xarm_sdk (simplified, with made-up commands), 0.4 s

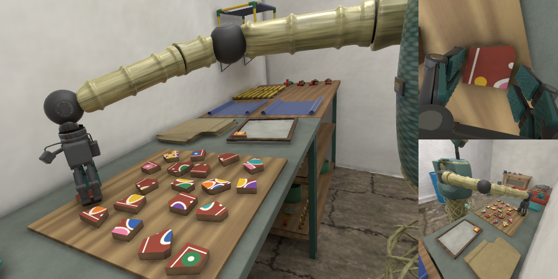R 908 144 37, 0 0 -100, 74 -67 0, 70. Base. Camera 328 579 344, 41 -86 -31, -91 -38 -13
arm.set_servo_cartesian([908.2, 144.3, 37.5, -180.0, 0.4, 47.7])
arm.set_gripper_position(529)
base.move(0.0, 0.0, 0.0)

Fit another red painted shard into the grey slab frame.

arm.set_servo_cartesian([908.0, 145.0, 37.2, -180.0, 0.4, 48.2])
arm.set_gripper_position(354)
base.move(0.1, 0.0, 0.0)
